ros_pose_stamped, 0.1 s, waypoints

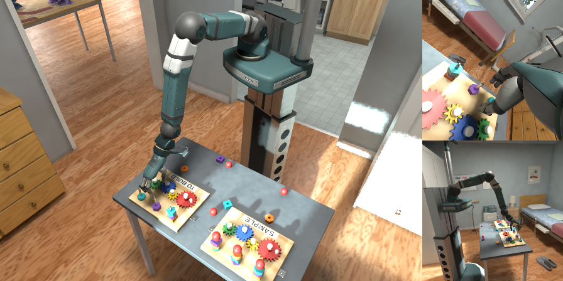R 618 128 121, 1 -3 -100, 97 24 0, 56, tips 15 11 124, 21 82 125, 4 82 126. Base. Camera 852 863 1020, -42 -61 -67, -82 57 -2
pose: {position: {x: 0.6175, y: 0.1285, z: 0.1208}, orientation: {x: 0.617, y: 0.787, z: -0.007, w: 0.013}}
gripper: {position: 0.0563}
thumb: {thumb_x: 0.0150, thumb_y: 0.0111, thumb_z: 0.1243}
index: {index_x: 0.0207, index_y: 0.0824, index_z: 0.1251}
middle: {middle_x: 0.0036, middle_y: 0.0824, middle_z: 0.1257}
base: {forward: 0.0000, left: 0.0000, turn_left: 0.000}

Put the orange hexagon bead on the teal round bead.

pose: {position: {x: 0.5780, y: 0.1708, z: 0.1127}, orientation: {x: 0.568, y: 0.823, z: -0.010, w: 0.025}}
gripper: {position: 0.0571}
thumb: {thumb_x: 0.0151, thumb_y: 0.0108, thumb_z: 0.1245}
index: {index_x: 0.0206, index_y: 0.0825, index_z: 0.1250}
middle: {middle_x: 0.0037, middle_y: 0.0826, middle_z: 0.1257}
base: {forward: 0.0000, left: 0.0000, turn_left: 0.001}
